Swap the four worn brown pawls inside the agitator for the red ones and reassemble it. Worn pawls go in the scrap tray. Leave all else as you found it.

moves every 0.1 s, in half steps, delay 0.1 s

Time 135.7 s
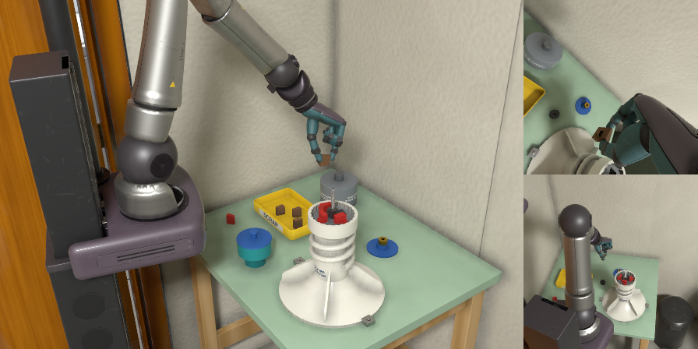C529 R528664563504595470587512548010t515529624i515562625m507546563r490543556l478542551e458548521

R458526603501402498500
R456536606502402494500
R455544608501402491500
R452556608502402487500
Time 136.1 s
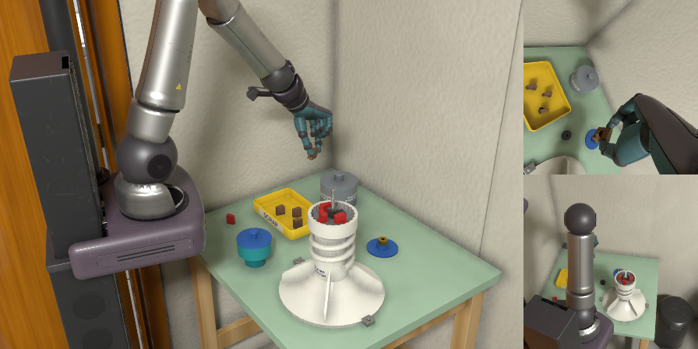C529 R523668580520595476550511586010t515529624i515562625m507546563r490543556l478542551e463549521

R450568607504402484500
R445582608508402481500
R444596605511404481500
R446608599513408482500
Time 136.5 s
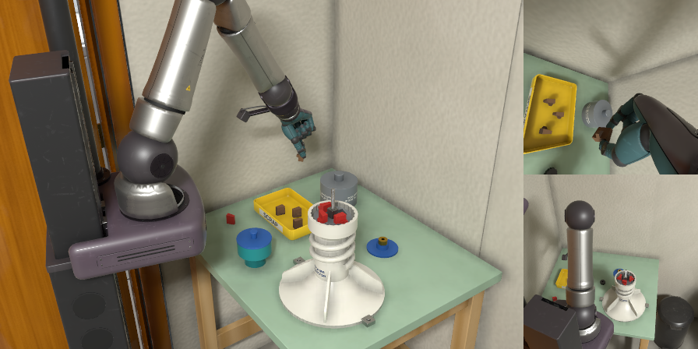C529 R516679598537593493501507600010t515529624i515562625m507546563r490543556l478542551e470555531

R449620591516414482500
R456630579516424484500
R459640567515434486500
R467642553511454491500
